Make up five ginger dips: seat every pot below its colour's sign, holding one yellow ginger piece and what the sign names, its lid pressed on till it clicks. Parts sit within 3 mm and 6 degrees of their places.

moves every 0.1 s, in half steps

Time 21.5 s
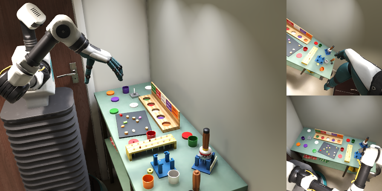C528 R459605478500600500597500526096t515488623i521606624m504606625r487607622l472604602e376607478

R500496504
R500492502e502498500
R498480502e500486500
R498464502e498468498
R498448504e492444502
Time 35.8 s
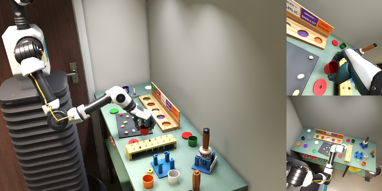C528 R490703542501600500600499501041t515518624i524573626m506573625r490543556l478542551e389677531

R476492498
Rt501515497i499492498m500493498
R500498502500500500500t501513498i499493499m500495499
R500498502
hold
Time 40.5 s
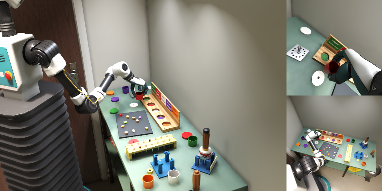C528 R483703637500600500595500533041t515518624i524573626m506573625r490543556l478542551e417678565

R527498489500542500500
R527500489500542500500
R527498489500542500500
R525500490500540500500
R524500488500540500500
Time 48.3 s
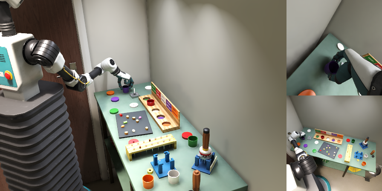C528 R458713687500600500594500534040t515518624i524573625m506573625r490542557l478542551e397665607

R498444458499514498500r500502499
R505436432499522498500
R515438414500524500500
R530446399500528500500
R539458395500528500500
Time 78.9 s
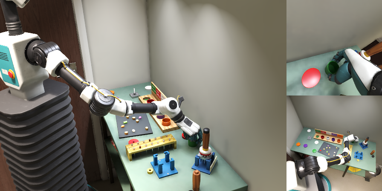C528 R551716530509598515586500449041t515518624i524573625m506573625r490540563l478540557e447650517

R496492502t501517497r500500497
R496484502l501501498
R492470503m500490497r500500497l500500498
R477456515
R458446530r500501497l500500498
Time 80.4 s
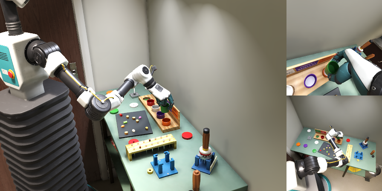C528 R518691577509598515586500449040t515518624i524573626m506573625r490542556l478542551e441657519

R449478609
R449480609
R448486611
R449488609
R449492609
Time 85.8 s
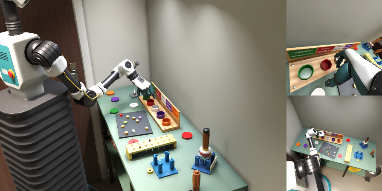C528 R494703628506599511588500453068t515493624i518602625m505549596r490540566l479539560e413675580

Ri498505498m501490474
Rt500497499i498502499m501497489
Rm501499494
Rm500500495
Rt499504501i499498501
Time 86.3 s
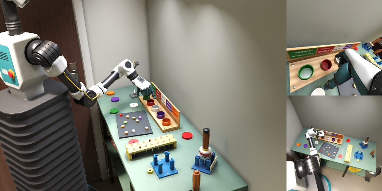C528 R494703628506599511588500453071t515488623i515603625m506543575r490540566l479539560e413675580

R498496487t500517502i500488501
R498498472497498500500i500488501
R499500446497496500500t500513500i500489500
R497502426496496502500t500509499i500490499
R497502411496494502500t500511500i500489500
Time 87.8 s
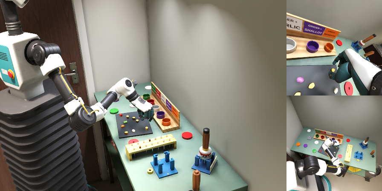C528 R494709568501600501594500465013t515527623i516566625m506544573r490540565l479539558e424667512

R498522456496496502500t500498501m500500501r500500501l500500501
R498516477t500496501r500500501
R500506494
hold
hold
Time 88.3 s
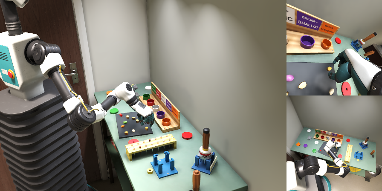C528 R494712564500600500594500466019t515523625i516571625m506544574r490540566l478539560e425660504

hold
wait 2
R500498503
R500500506
hold
hold
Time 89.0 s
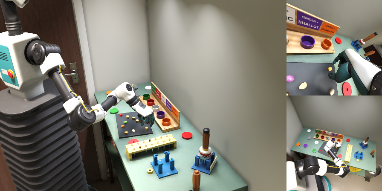C528 R494712564500600500594500466019t515523625i516571625m506544574r490540566l478539560e425661505

R499496502
hold
R499502502t500506500i499496500
R500520500
R498532499t500506500i500496500
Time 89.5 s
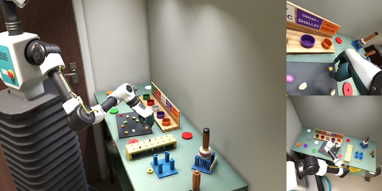C528 R494715564500600500594500466013t515528625i515568625m506543574r490540566l478539560e424662506

R498528499t500505500i500495500
R499514502t500504500
Rt500505500i500495500
Rt500505500i501495500
Rt500505500i501495500
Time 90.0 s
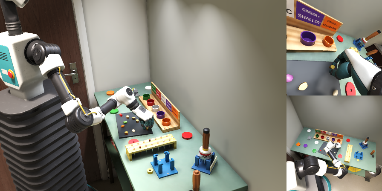C528 R494718564500600500594500466004t515534625i516562626m506544574r490540566l478539560e422665507

Rt500505500i501495500
Rt500504499i500497499
R499500502t501508497i501493497m500500498r500501498l501500498
Rt501512495i501489495m500500497r500500497
Rm500500497r500500497l501500497
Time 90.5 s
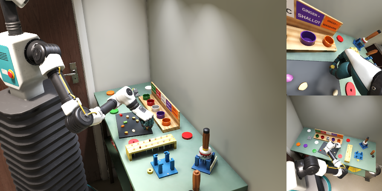C528 R494718564500600500594500466001t516536624i516560625m506544572r490540564l479539558e422665507

Rt500510497i501491498m500500497r500500497
R500490503t500505499i501496500m500500497r500500497l501500497
R499478504i501496499m500500497r500500497
R499468523501500498500m500500497r500501498l500501498
R498464548504500498500i500495498
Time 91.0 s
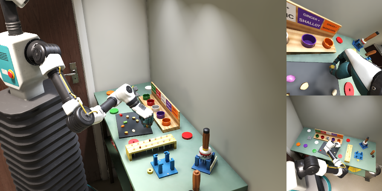C528 R494714566501600501594500466002t515536624i516561625m506544568r490541560l479540554e423664507

R499466581507500498500
R499470607507500498500
R498476619507500498500
R498482622505500497500
R498484619505500497500
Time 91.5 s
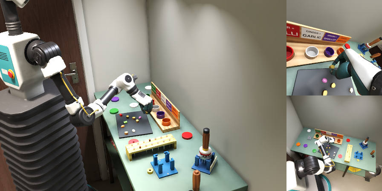C528 R494708593502600506594500466002t515536624i516560625m506544567r490541560l479540554e417679537

R498486619508500497500
R498486616508500497500
R498488616508500497500
R498488619508500497500
R498490619508500497500
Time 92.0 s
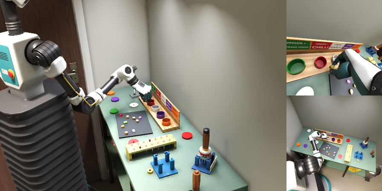C528 R494706623505599513594500466002t515536624i516560625m506544567r490541560l479540554e412679568

R498492619508500497500
R497494618508500497500
R496500607508500497500
R496508588508500497500t501506498i501494499
R497518556t501507498i501493498m500500499r499501499l500501499
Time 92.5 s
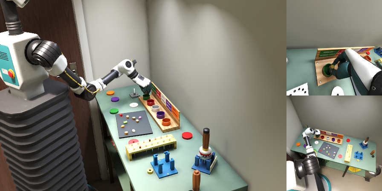C528 R494707650507598519594500466002t515536624i516561625m506544567r490541560l479540554e412670590

R498520524m500500498r499501498
R499516504t500506498i501494498
Rt500505499i501495499
R498498499m500500501r500500501
Rl500499501
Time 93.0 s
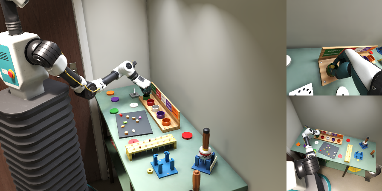C528 R494710651507598519594500466002t515536625i516561626m506544566r490541559l478541553e412669592

hold
hold
hold
R497498497
R495496496
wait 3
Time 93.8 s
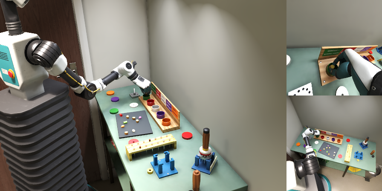C528 R494710651507598519594500466002t515536625i516561626m506544566r490542559l478540554e412670592

Rt500503499i500496499
R497494500t500501500i500499500
R497492500t500498500i500502500
R498490499t500496500i500504500
R498490499t500492500i500506500m500500501r500500501l500500501
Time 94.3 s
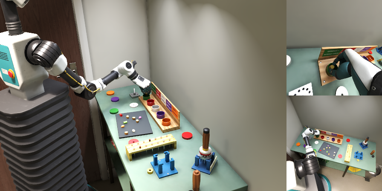C528 R494709651507598519594500466006t515533625i516564626m506544567r490542559l478540554e412669592

R497488497t500488500i500509500m500499503r500500502l500500502
R492480488500496500500t500491500m500499505r500500503l500500503
R485474474497488500500i499503500m500500505r500500503
R474476444496478499500m500500504
R464482419493472499500r500500502l501500502
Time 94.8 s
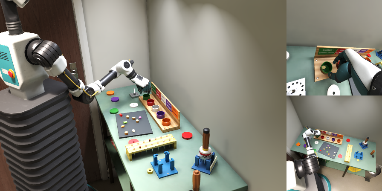C528 R491705643506598518597499475020t515523625i515571626m506543573r490541563l478540557e409673587

R455492401490466499500m500500502r500500502
R452494399490464499500
R451500398490462499500r500499501l500499501
R451500398491462498500r500499501
R453504397490464499500
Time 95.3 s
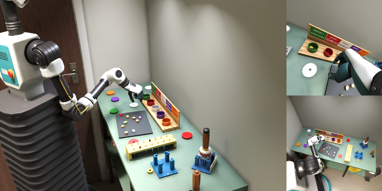C528 R479705617502599511600497507020t515522625i515571626m506543574r490541565l478539559e401684559

R453506397490464499500
R452508396490464499500l501500500
R452508399492464501500
R455512401492464501500
R457518408492466501500
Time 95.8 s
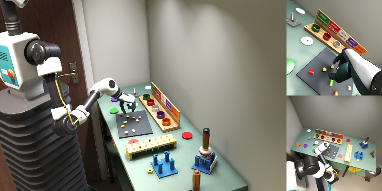C528 R468708591501600503592498538020t515522625i515571626m506543574r490540566l479539559e402678518

R463524429492472501500
R474524454494480500500
R487516481497488500500
R495506496
hold
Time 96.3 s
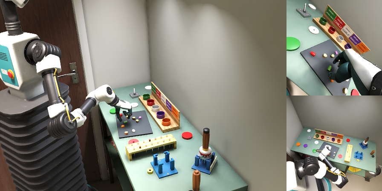C528 R463712582500600500587500550020t515522625i515571626m506543574r490540566l479539559e405665498

hold
hold
hold
R502498504
R502500507
hold
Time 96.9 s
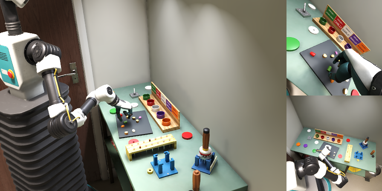C528 R464712582500600500587500550020t515522625i515571626m506543574r490540566l479539559e406665498

hold
hold
R499516502t500506500i500493500
R500532500
R500530500t500506499i501492499
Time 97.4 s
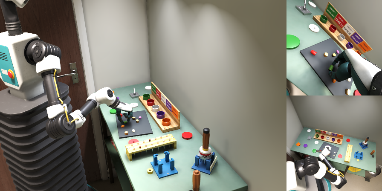C528 R464717582500600500587500550012t515527625i515565626m506543574r490540566l479539559e403667500

R500516503t500506499i501492499
Rt500505500
Rt500499500i500499500
R499500502t500503499i500496499m500500499
Rt501508497i501492497m500500497r500500497l500500498
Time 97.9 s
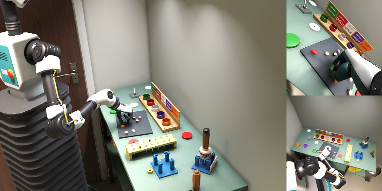C528 R464718582500600500587500550008t515530624i515561625m506543574r490540566l479539559e401668501

Rt501511497i501490497l501500497
Rm500500497r500500497
Rt501511497i502490497m500500497r500500497l501501497
Rm500500497
Rm500500497r500500497l500500498
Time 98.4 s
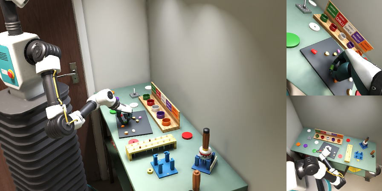C528 R464718582500600500587500550006t515531624i516560625m507544569r490540561l479540555e401668500

R499492504m500500497r500501497l500500498
R499482504
R507470516m500500497r500501497l500501498
R516466537
R529464564
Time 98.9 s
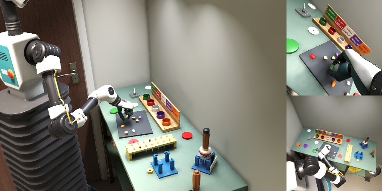C528 R466713586500600500587500550006t515531624i516560625m507544565r490541557l478541552e404669503

R540468589m500501498r500501499l500501499
R548474604
R550478608
R548480607
R548482607
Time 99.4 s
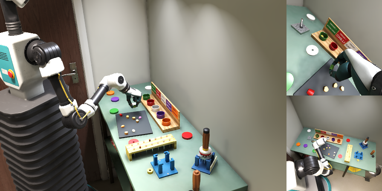C528 R478707612500600500587500550006t515531624i516560625m507545563r490542556l478542551e407682537

R550484608
R548486607
R548490607
R548492607
R546498597
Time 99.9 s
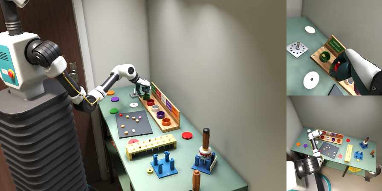C528 R491705639499600500587501550006t515531624i516560625m507545563r490542556l478542551e414678570

R536506581
R524516555
R510522525
R502518504
hold
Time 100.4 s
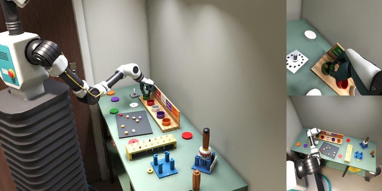C528 R496710648500600500587500550006t515531624i516560625m507545563r490542556l478542551e417673581

hold
hold
R497498500
Rt502508498i501492497
Rt500503499i500497499
R498492499t500499500i500501500
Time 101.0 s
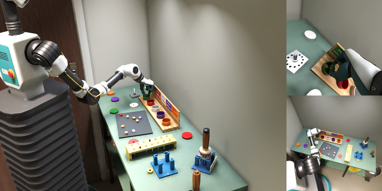C528 R496710648500600500587500550007t516531624i516560625m507545563r490542556l478542551e417673581

Rt500497500i500503500
R497490500t500495500i500505500
R497490500t500492500i500510500m500500502r500500503l500499501
R496486499t500495500i499508500m500498507r500499504l501498505
R492480491m500499509r500498507l500499504
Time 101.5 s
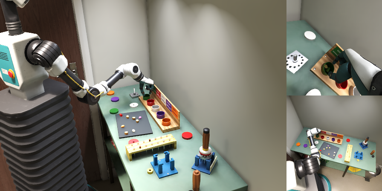C528 R496708648500600500587500550019t515523624i516570625m507544566r490542559l478540553e417673581

R484474476500502500500l500499503
R471476451m499501504r500499505l500500502
R459482428500504500500r500500502
R449492412500504500500m500500502r500500502l500500502
R446498406500504500500
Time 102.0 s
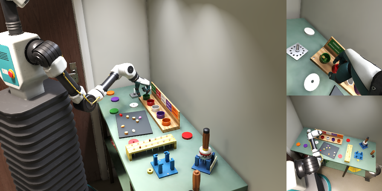C528 R490704637500600500588500548020t515523624i515571625m506544573r490540565l478540557e412679569

R443502404499504502500m500500501l500500502
R443504407499504502500l501500502
R444508405499504502500
R444512405500504500500
R446516406500504500500
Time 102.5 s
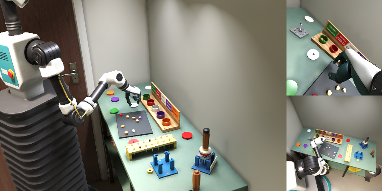C528 R475706611500600500590500544020t515523624i515571625m506544574r490540566l479539560e403684543

R449520415500504500500
R462524436499504502500
R474526460
R489516482
hold
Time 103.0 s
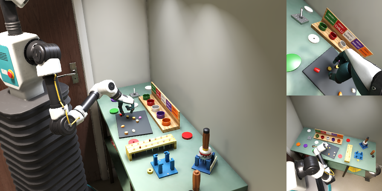C528 R466712596500600500591500542020t515523624i515571625m506544574r490540566l479540560e396681524

hold
hold
R499518504t500504500i500496500
R500536506
R500534506i500496500
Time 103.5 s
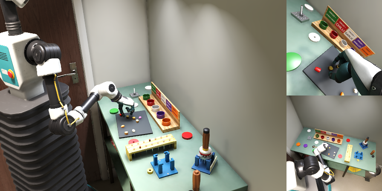C528 R466716596500600500591500542016t515525624i515569625m506543574r490540566l479540560e395681524

R500516503t500503500i500496500
R500504503i500496500
Rt500503500i500496500
Ri500495500
Rt499503501i500495500
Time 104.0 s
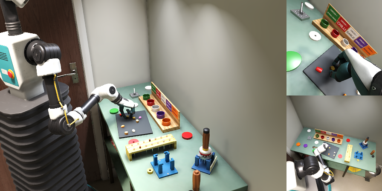C528 R467718597500600500591500542010t515529624i515564626m506544574r490540566l479540560e395681525

Rt499503501i500494500
Rt500504500i501494500
Rt500506500i501494500
Rt500506500i501493500
R497502500t500502499i500495498
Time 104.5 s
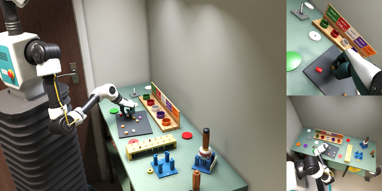C528 R467718597500600500591500542003t515533625i516559627m506544574r490540566l479540560e395681525

R497496500t501506497i501492496m500500498r500500498l500500499
R497486500t501511496i502488495m500500497r500500497l500500497
R508470512t502513496m500500497
R525460529500498500500m500500497r500500497l501500497
R545456552500496500500t501509498i501493498m500500497r500500497
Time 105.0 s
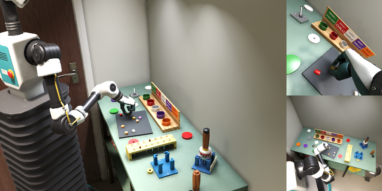C528 R469713599500600500590500543003t515533624i516557626m506544571r490540563l479540556e398682527

R564462570498496499500t501505499i501496499m500500497r500500497l500500498
R576468583500494500500m500500497l500500498
R579474589500494500500i501495498m500500497r499501499l500501498
R581478587500494500500t501506498i501494498
R581482587t501507498i501493498r500501499
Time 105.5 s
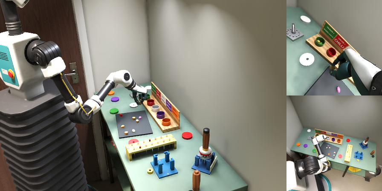C528 R487706618499600500588501547003t515533624i516557626m506544566r490540560l479541554e414681550

R574490579501496498500t501509497i501492497m500500499
R561502567501496498500i501491497m500501498r500501498l500501498
R539514547500496497500t501510497i501490496
R517522523t501511497i501489496m500501498r500501498
R502520504i502489496m500500498
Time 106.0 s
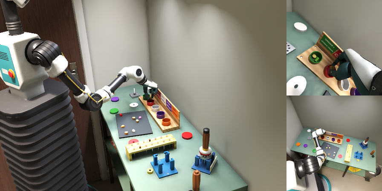C528 R501708633500600499587501550003t515533624i516557625m506545564r490542557l478542552e422675568

R497510497t501508498i501493498r500501499
Rt501505499i501496499m500499500
Rm500499502r499500501l500499501
Rt501507498i501494498
Rt501506499i501495499r500500501
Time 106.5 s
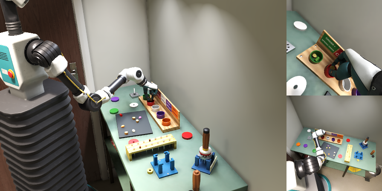C528 R501709633500600500587500550003t515533624i516557626m506544565r490542558l478541552e422676567

R497498500t500502500i500498500m500500499r500500499l500501500
R497496500t500499500i500501500l500501499
R497494500t500497500i499503500r500500499
Rt500495500i499505500
R497490500t500489499i499513499m500501503r500500502l501498502
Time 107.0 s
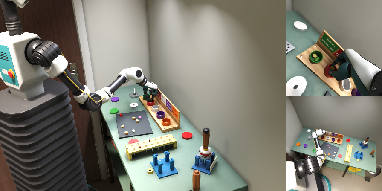C528 R501709633500600500587500549008t515530625i516560626m506544564r490542557l478542551e422676567

R496486499t500493500m500500504r500499506l500499503
R487478491502500501500i499507500l501498505
R473472482504502501500i500502500m500499507l501499504
R447476463507502504500r500500502l500500503
R423484445509504505500m500500502r500500502l500500502
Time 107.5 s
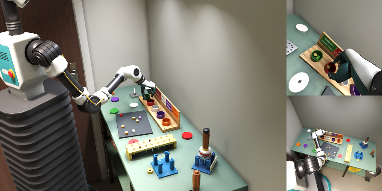C528 R498705631500600502587499549020t515523625i515571625m506543571r490541563l479539557e420678562

R407494434510504506500m500500502r500500502l500500502
R402500433510506506500r500500502
R400508433510506506500
R401512434510506506500r500499501
R401516434512504508500l501500501
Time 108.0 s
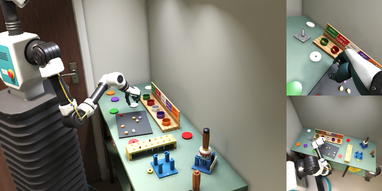C528 R472706613495599512590499544020t515523625i515571625m507543574r490541566l478539559e404683537

R408520438510504506500
R431528452509504505500
R453530468506502505500
R478520486
hold
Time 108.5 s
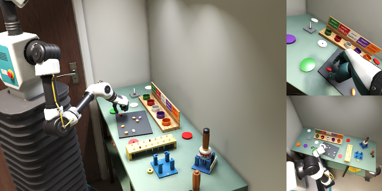C528 R456712602491598519591500542020t515523625i515571625m507543574r490540566l479539560e390680520

R499500504
hold
hold
R498516506t500506500i499496500
R497534510
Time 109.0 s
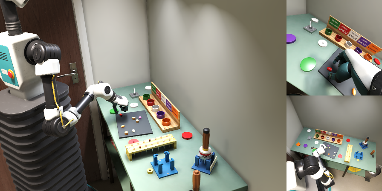C528 R456713602491598519591500542018t515524625i515570625m507543574r490540566l479539560e389681521

R495534509t500506500i500496500
R498516506t500505500i500496500
R500504503t500505500i500496500
R500502503t500505499i500496500
Rt500506499i501495500
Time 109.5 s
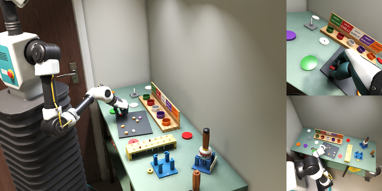C528 R456718603491598519591500542008t515531625i515564625m507543574r490540566l479539560e387681523

Rt500505500i501495500
Ri501495500
Rt500504500i500495500
R499502502t500504499i500497499
Rt501508497i501493497m500500498r500501498l500500498
